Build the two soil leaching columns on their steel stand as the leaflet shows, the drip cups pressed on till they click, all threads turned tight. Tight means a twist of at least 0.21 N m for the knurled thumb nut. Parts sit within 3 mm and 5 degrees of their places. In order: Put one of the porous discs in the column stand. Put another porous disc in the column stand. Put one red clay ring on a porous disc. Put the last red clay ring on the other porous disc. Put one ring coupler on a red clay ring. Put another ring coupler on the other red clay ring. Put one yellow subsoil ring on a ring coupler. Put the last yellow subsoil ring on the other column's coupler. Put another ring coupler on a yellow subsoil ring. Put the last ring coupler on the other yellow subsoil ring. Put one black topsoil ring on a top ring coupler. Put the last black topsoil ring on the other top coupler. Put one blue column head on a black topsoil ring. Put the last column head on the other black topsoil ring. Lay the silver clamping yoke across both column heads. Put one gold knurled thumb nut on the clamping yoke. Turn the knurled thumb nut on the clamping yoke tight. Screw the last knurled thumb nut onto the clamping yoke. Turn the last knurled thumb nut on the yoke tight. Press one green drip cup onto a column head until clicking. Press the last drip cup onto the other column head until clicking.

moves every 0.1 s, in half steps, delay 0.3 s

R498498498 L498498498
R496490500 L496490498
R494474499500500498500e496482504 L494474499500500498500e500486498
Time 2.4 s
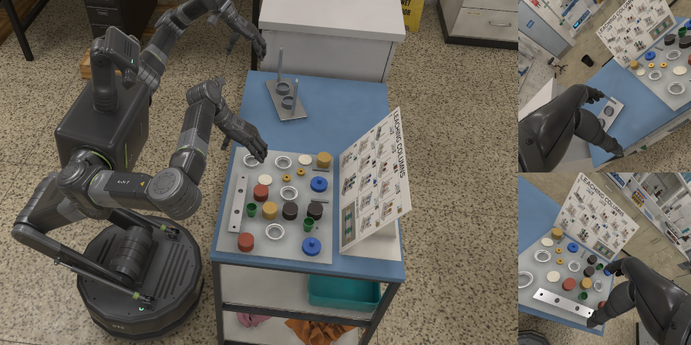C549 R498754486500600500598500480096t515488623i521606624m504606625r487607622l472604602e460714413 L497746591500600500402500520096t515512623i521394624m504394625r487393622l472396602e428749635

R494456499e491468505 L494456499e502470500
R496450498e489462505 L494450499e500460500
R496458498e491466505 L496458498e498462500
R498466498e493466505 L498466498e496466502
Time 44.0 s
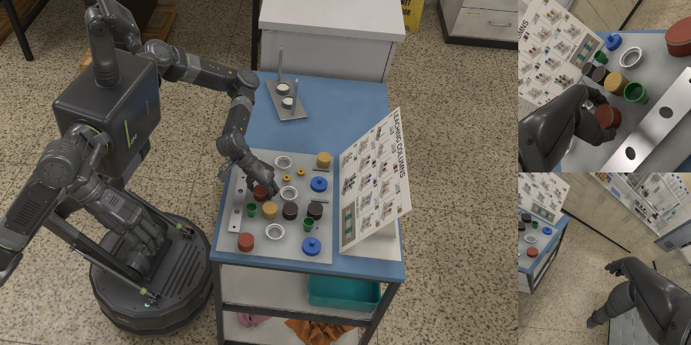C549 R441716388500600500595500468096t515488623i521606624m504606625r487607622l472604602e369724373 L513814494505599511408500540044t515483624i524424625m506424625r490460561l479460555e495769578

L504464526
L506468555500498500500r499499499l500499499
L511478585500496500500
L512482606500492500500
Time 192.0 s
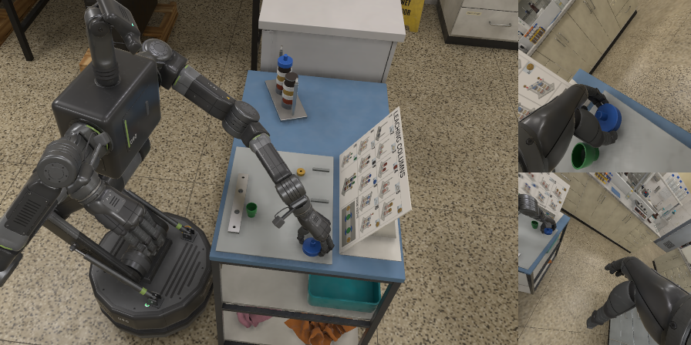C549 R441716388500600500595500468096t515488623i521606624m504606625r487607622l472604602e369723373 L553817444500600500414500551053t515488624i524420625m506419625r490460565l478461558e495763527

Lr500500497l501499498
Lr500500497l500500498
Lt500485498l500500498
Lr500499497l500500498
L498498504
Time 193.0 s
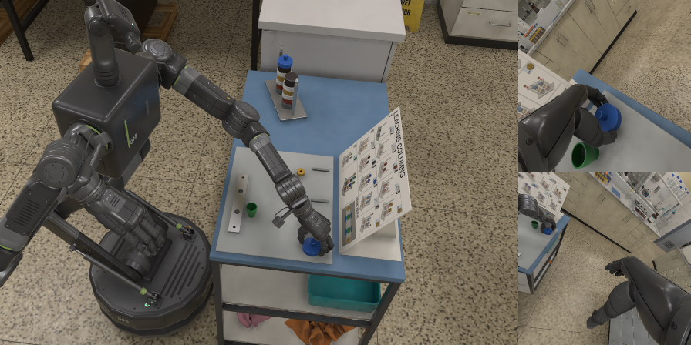C549 R441716388500600500595500468096t515488623i521606624m504606625r487607622l472604602e369723373 L552817445500600500414500551052t515488624i524420625m506420625r490459557l479460552e495763528

L499480502m500507499r500498499l500499500
L498460504
L496436514
L493426530500498500500
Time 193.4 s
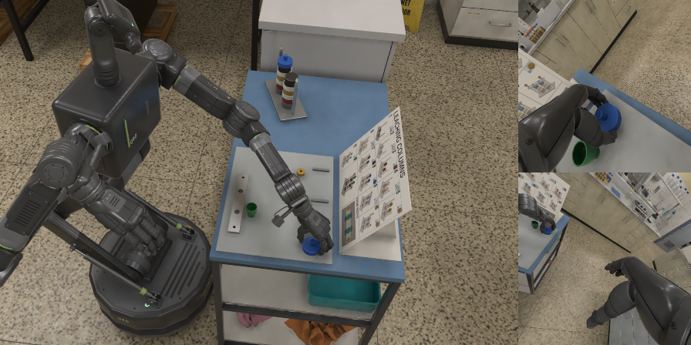C549 R441716388500600500595500468096t515488623i521606624m504606625r487607622l472604602e369723373 L552817445500600500414500551052t515488624i524420625m506420625r490458556l478459551e495763529

L489422554500496500500
L486422577500494500500
L482430595500492500500e523490591
L483440604499492502500e517490595
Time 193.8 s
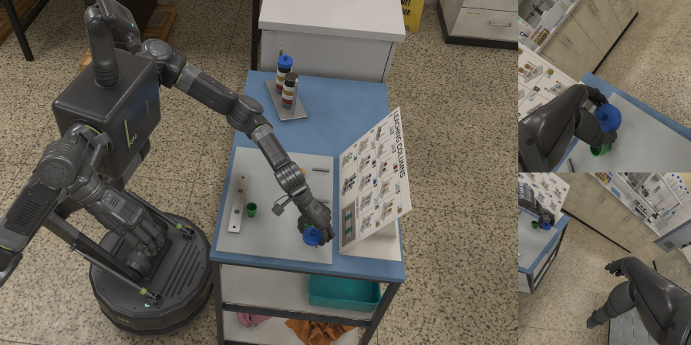C549 R441716388500600500595500468096t515488623i521606624m504606625r487607622l472604602e369723373 L552804449500600500414500551052t515487624i524420625m506420625r490457556l478458551e498761533

L483450608501490503500e510492596
L485456614501490503500e504494596
L485462614502490501500e498494595
L489466615502488501500e492492597
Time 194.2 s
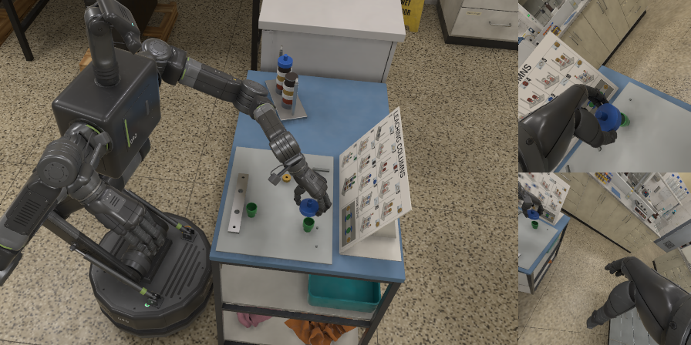C549 R441716388500600500595500468096t515488623i521606624m504606625r487607622l472604602e369723373 L549791467501600499411501546052t515487624i524420625m506420625r490457556l478458551e502759551

L488470617501486503500
L490472618499486502500
L490472618499488502500
L490474618501488503500
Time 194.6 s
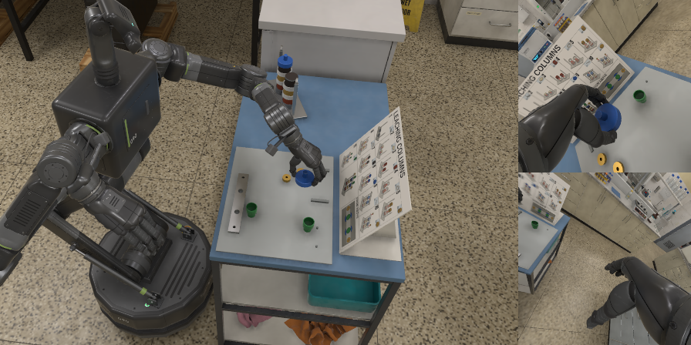C549 R441716388500600500595500468096t515488623i521606624m504606625r487607622l472604602e369723373 L546784490501600500408501539052t515487624i524420625m506420625r490457556l478458551e502758570

L489474620501486503500
L490474618502486501500
L491474616500486500500e453466593
L491474616500486500500
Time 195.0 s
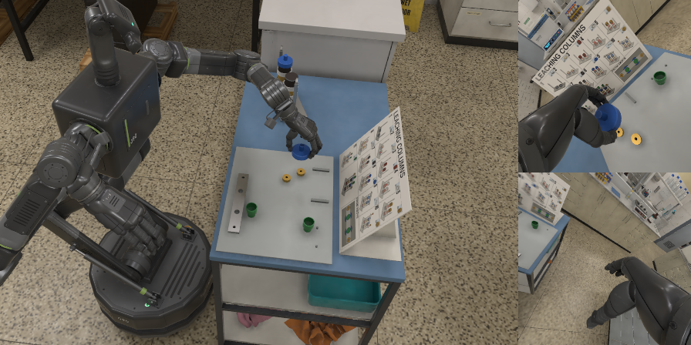C549 R441716388500600500595500468096t515488623i521606624m504606625r487607622l472604602e369723373 L544778513500600500405500530052t515487624i524420625m506420625r490457556l478458551e497756590

L491472616499486502500
L489472615501488503500
L491472616502488501500
L491472614500488500500
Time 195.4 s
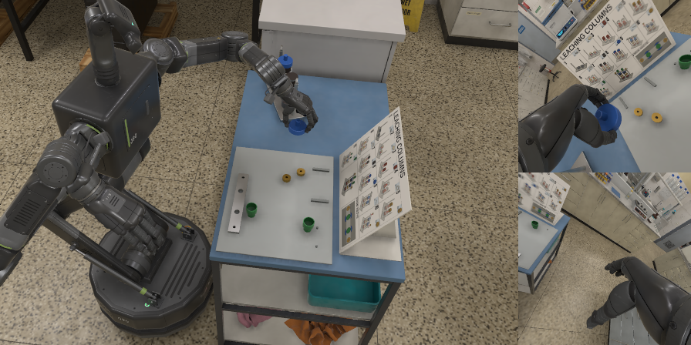C549 R441716388500600500595500468096t515488623i521606624m504606625r487607622l472604602e369723373 L542774536501600500402501521052t514487624i524421625m505420625r490457556l478458551e487750609

L493474615500488500500
L493474615500488500500
L495478616500490500500
L497482617500490500500
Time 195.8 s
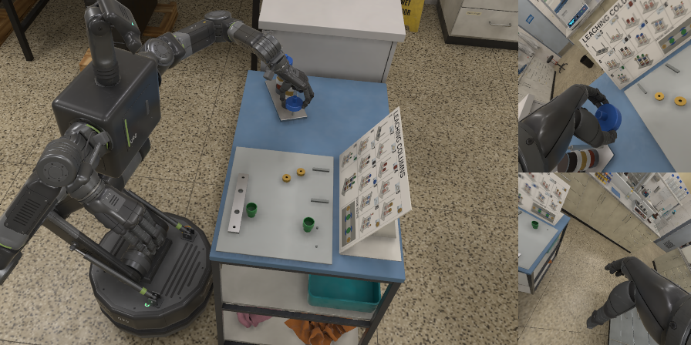C549 R441716388500600500595500468096t515488623i521606624m504606625r487607622l472604602e369723373 L540768560500600500401500512052t514487624i524421625m505420625r490457556l478458551e473740624

L501490618501490503500
L504498615501492503500
L509512613500494500500e442458512
L511528605
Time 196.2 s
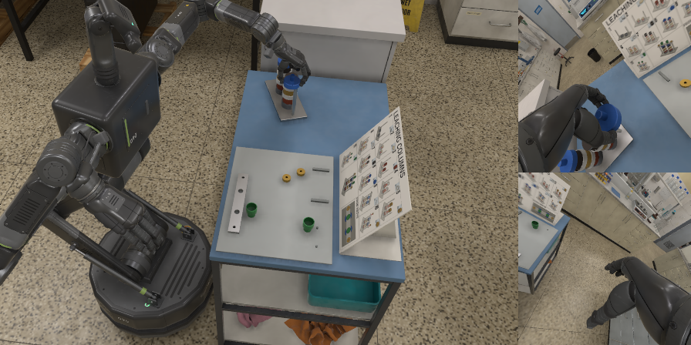C549 R441716389500600500595500468096t515488623i521606624m504606625r487607622l472604602e369723373 L538764583500600500400500505052t514487624i524421625m505420625r490457556l478458551e455726634

L512542582
L510550557
L507548529
L504538511
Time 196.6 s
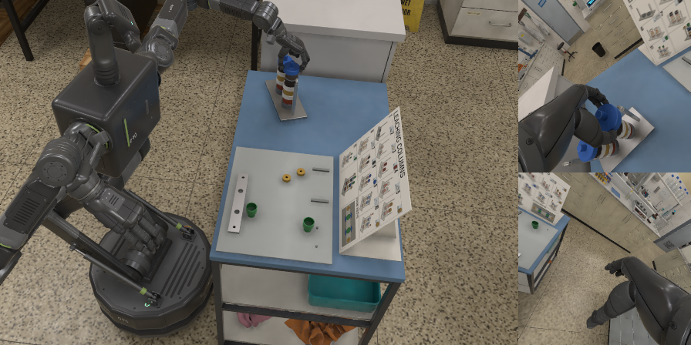C549 R441716389500600500595500468096t515488623i521606624m504606625r487607622l472604602e369723373 L540768605500600499400500502052t514487624i524421625m505420625r490457556l478458551e444716637

L504520502
hold
L501500498
hold
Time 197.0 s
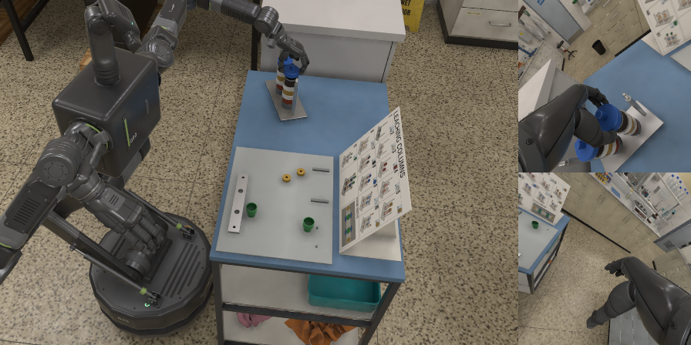C549 R441716389500600500595500468096t515488623i521606624m504606625r487607622l472604602e369723373 L541777611500600500400500502052t514487624i524421625m505420625r490457556l478458551e443715637

Lt502485499m501507499
hold
hold
L503500497
hold
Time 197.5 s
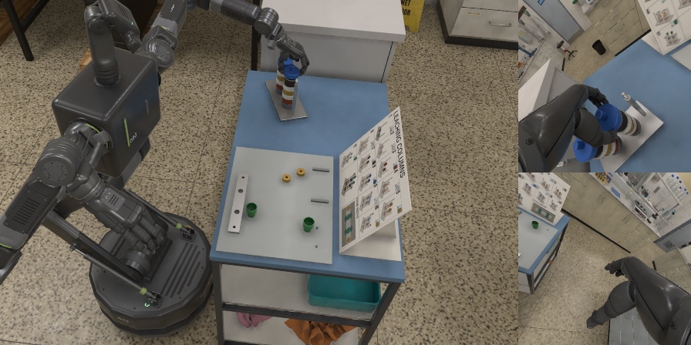C549 R441716389500600500595500468096t515488623i521606624m504606625r487607622l472604602e369723373 L541777611500600500400500502052t515487624i524421625m506420625r490457556l478458551e444716637

hold
L501498498
hold
hold
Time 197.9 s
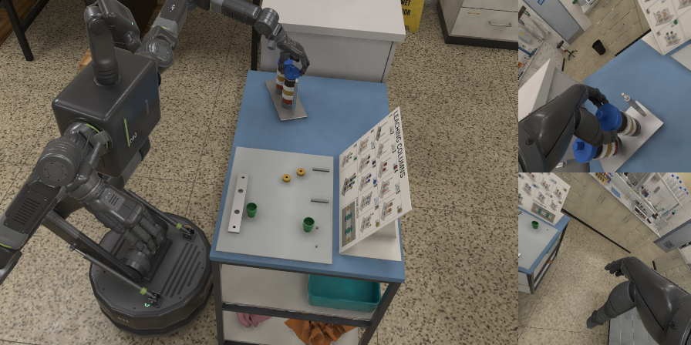C549 R441716389500600500595500468096t515488623i521606624m504606625r487607622l472604602e369723373 L541777611500600500400500502052t515487625i524421625m506420625r490457556l478458551e444716637

L501500498
L503504499
L503510499
L503512499
L501512498
L501508498
L501506498
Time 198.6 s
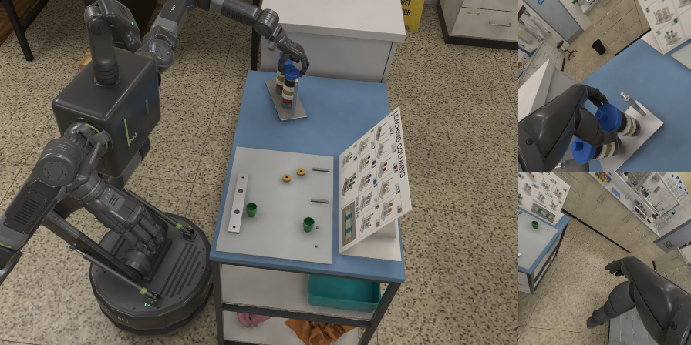C549 R441716389500600500595500468096t515488623i521606624m504606625r487607622l472604602e369723373 L541779611500600500400500502052t515487625i524421625m506420625r490457556l478458551e444716637

L501506498
hold
L501502498
L501502498500500500500
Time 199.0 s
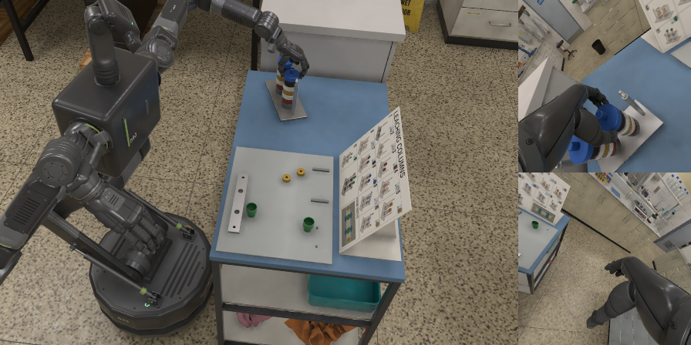C549 R441716389500600500595500468096t515488623i521606624m504606625r487607622l472604602e369723373 L541781611500600500400500502052t515487625i524421625m506420625r490457556l478458551e444716637

hold
L503500499
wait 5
L500498500
L499498502
Lt500485498
hold
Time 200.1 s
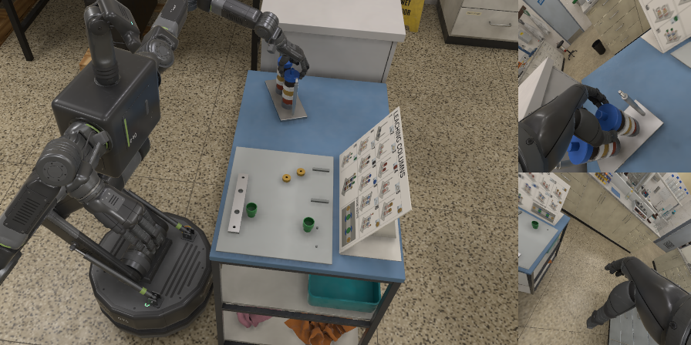C549 R441716389500600500595500468096t515488623i521606624m504606625r487607622l472604602e369723373 L541781611500600500400500502052t515487625i524421625m506420625r490457556l478458551e445716637

hold
Lt500492499i499504499m500504499
Lt501500500i500501500m500501500
Lt500501500i500499500m500499500
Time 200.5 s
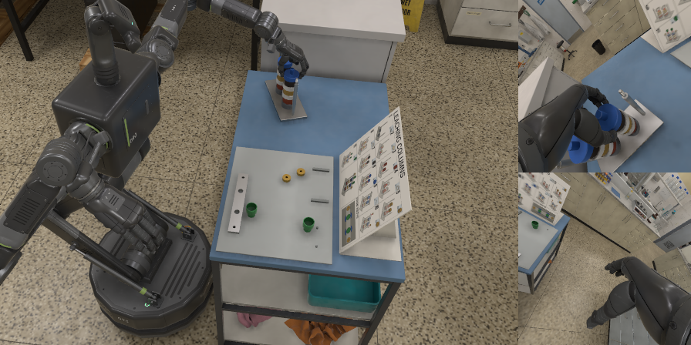C549 R441716389500600500595500468096t515488623i521606624m504606625r487607622l472604602e369723373 L541781611500600500400500502052t515488624i524421625m506420625r490457556l478458551e444716637

Lt500501500i500498500m500498500
Lt500502500i500497500m500497500
Lt500502500i500497500m500497500
Lt500503500i500497500m500497500
Lt500501500r500502504l501502503
L503494499t500503500i499496500m500497500l500501503
L503484499t500502500r500502507l501502505
L501472498r500500504l500501503
